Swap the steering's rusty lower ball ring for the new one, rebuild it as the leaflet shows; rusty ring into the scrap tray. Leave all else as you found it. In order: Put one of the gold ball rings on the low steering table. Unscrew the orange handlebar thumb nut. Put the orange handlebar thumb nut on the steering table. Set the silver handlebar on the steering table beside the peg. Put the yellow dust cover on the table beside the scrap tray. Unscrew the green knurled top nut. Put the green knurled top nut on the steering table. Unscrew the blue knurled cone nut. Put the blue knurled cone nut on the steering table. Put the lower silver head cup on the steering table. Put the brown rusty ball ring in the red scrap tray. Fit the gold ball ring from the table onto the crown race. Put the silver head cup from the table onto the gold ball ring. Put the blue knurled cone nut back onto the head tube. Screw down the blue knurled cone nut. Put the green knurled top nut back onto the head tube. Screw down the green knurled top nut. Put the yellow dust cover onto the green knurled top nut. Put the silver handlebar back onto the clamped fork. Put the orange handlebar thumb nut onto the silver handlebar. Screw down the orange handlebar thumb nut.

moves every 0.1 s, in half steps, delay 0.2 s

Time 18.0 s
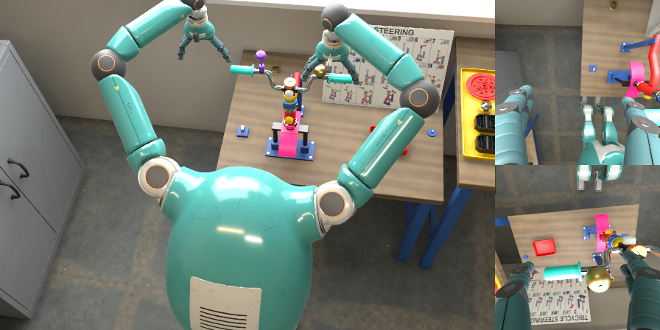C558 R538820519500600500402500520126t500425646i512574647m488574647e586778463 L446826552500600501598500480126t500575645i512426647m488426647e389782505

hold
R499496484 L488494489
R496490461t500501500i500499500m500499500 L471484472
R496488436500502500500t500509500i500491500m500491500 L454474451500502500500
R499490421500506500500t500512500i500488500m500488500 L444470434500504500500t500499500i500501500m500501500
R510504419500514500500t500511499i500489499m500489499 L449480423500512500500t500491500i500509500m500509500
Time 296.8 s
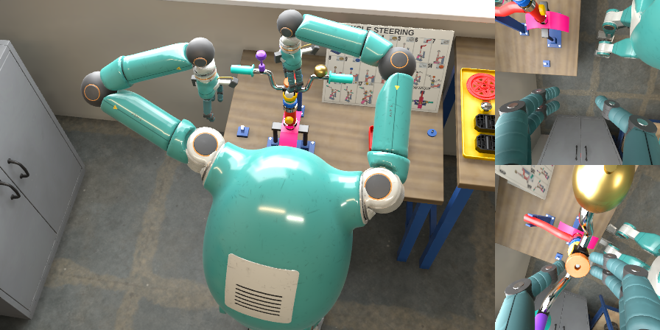C558 R510831526500600500539500408034t500474645i512525647m488525647e577782494 L455822498503600503483503401053t500536646i512466646m488466646e383787490

R498500499t500508497i500494498m500494498
Rt500516494i500489496m500488496
R501500498500500500500t500521491i500485494m500484494
Rt500520492i500488496
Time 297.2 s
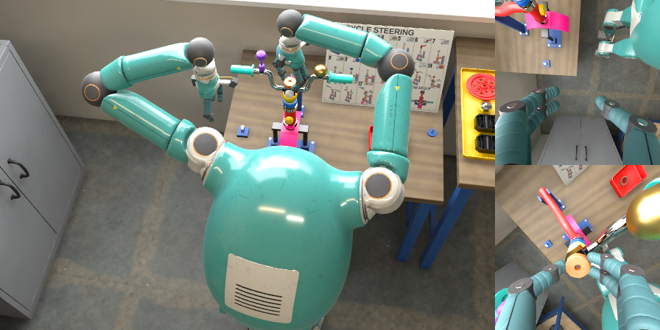C558 R510831527500600500574500432028t500476645i512521646m488521647e577785495 L455822498503600502483503401053t500536646i512466646m488466646e383787491

R501498498500506500500t500521492i500488496m500484494
R500498497500544500500
R500498497500590500500e500482493
R500498497500612500500
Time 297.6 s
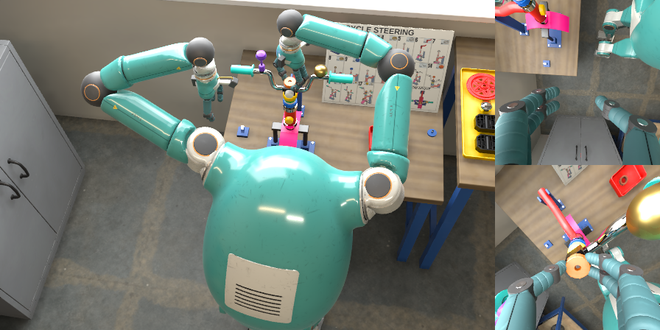C558 R510832527500600500570500428025t500478645i512519645m488521646e577785495 L455822498503600502483503401053t500536646i512466646m488466646e383787490

R500498497500618500500e497474490
R498498499500618500500
R498498499500616500500e496472488
R498498499500614500500
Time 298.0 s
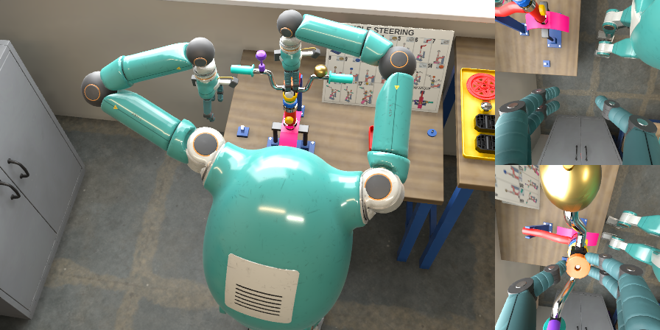C558 R510832526500600500494500400025t500478645i512519645m488521646e577781494 L455822498503600503483503401053t500536646i512466646m488466646e383787491

R499498502500616500500e495472487
R499498502502616501500
R499498502502616501500
R499498502500616500500e490472486
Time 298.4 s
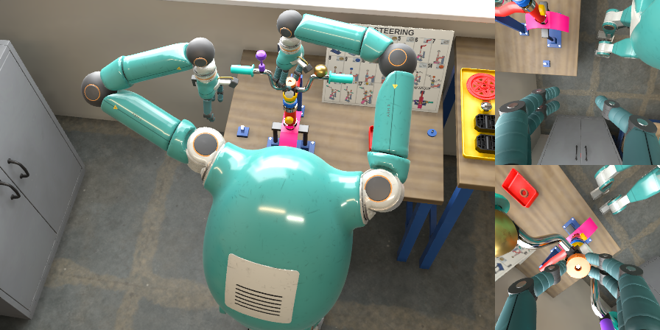C558 R510832526500600499420500441025t500478645i512519645m488521646e576775491 L455822498503600503483503401053t500536646i512466646m488466646e383787491

R499498504500616500500
R499498504500616500500e489472485
R499498504502616501500t500516494i500490497m500486496
R502498504500618500500t500506498i500496499m500495499e485470482
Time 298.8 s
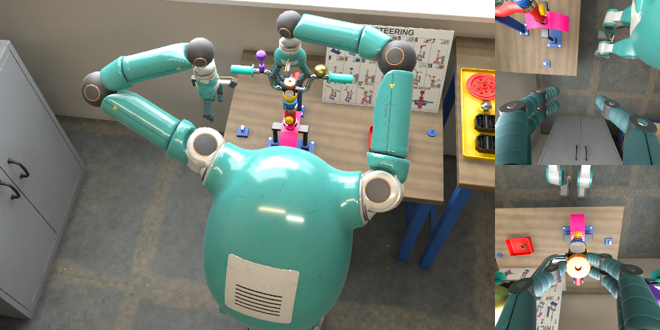C558 R510832526500600499403500524025t500478645i512519645m488521646e575770488 L455822498503600503483503401053t500536646i512466646m488466646e383787491

R502498504500612500500t500499500i500501500m500501500
R502498504501572498500t500498500i500502500m500502500
R503498502500522500500t500498500i500503500m500503500
R503500502500460500500t500498500i500503500m500503500e514524515
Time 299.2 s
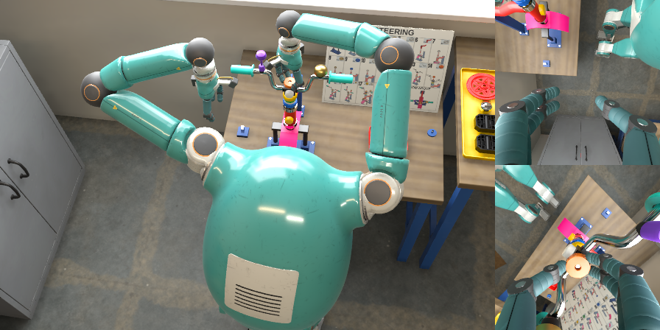C558 R509832526500600500452500588028t500476645i512520646m488522647e572764485 L455822498503600503483503401053t500536646i512466646m488466646e383787490

R502500501500410500500
R502502501500390500500e516532519
R500500500500386500500i500501500
R498500499500384500500e511526512
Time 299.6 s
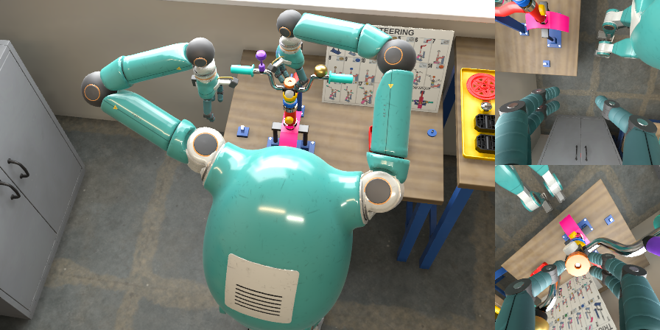C558 R510832526500600500422500562034t500474645i512523646m488525647e574768487 L455822498503600503483503401053t500536646i512466646m488466646e383787491

R500502500500384500500i500501500
R500500500501384498500t500499500i500502500m500501500e506524512
R500500500501384498500i500502501
R500500500500386500500e503520510
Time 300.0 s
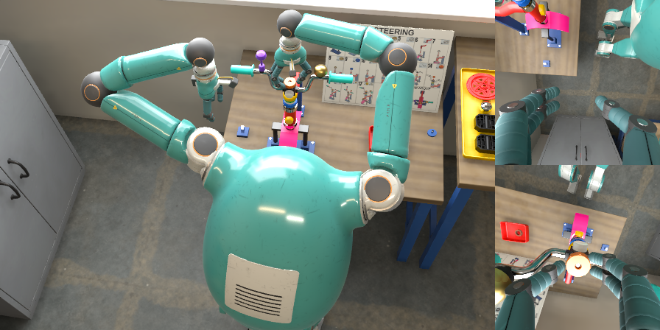C558 R510832526500600500402500479035t500473645i512524646m488526647e576774490 L455822498503600503483503401053t500536646i512466646m488466646e383787490

R500502500500386500500e501512506
R500500500500384500500i500501500
R500500500500384500500e501518508
R499500502500386500500
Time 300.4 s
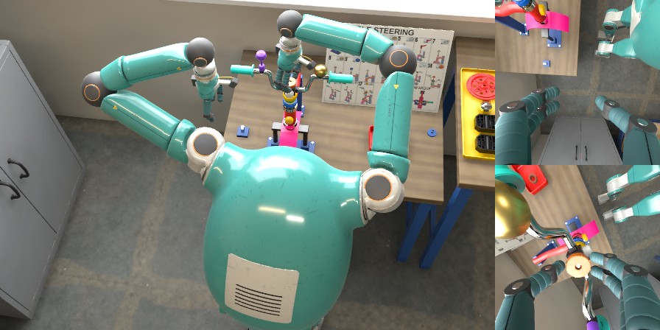C558 R510832526500600500454500411037t500473645i512526647m488526647e577778492 L455822498503600502483503401053t500536646i512466646m488466646e383787490

R500500500501384498500t500503500i500497500m500497500e500518507
R500502500500384500500t500504500i500495500m500495500
R498500499500390500500t500504500i500495500m500495500
R500500500500428500500t500499500i500499500m500499500e499510504
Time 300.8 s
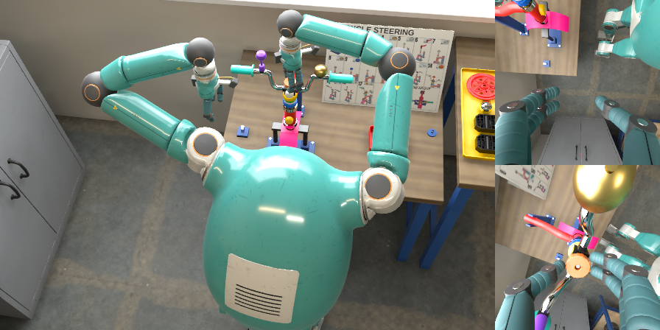C558 R510832526500600500539500408034t500474645i512526647m488525647e577783494 L455822498503600502483503401053t500536646i512466646m488466646e383787491

R501500498500478500500t500505499i500497499m500497499
R501500498500540500500t500512496i500492497m500492497
R500500500500590500500t500511497i500494498m500494498e499484494
R500500500500612500500t500511496i500495498m500494498
